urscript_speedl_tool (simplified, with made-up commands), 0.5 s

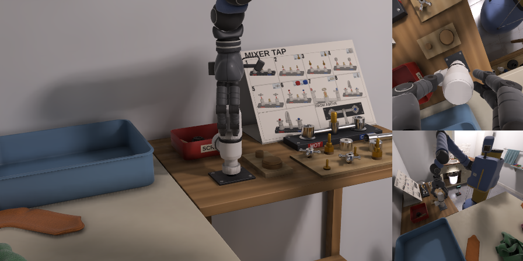R 69 364 1185, 0 100 -1, -15 -1 -99, 64, tips 0 -44 176, 15 43 178, -15 43 178. Base. Camera 513, -1 31 95, 100 5 0

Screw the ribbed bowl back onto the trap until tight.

speedl(in_tool([-0.003, 0.001, -0.001, -0.01, 0.01, -1.98]), a=5)
rq_move(148)
set_thumb([0.000, 0.000, 0.000])
set_index([0.000, 0.000, 0.000])
set_middle([0.000, 0.000, 0.000])
set_base([0.000, 0.000, 0.000])
